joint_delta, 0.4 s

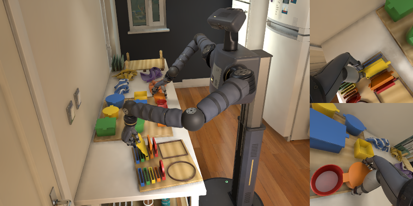R joints 44 97 -82 125 24 -50 94, 377 -469 67, 0 0 -100, 85 -52 0, 88, tips 15 -2 125, 22 101 125, 3 101 125, -13 95 122, -28 95 107. L joints 77 35 -83 77 81 -79 46, 575 170 121, -53 -14 -84, -85 -1 53, 0, tips 15 -40 125, 24 -52 126, 6 -52 124, -10 -43 56, -22 -42 51. Torso joints 782. Base. Camera 564 1279 894, -7 -89 -45, -99 11 -5

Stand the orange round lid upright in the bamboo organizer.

R508487535484627460387485t500547496i498469502m501483500r502493500l500500500 L493586480686362587631500t507454471i494521490m499516490r500500500l501501501 B500500500
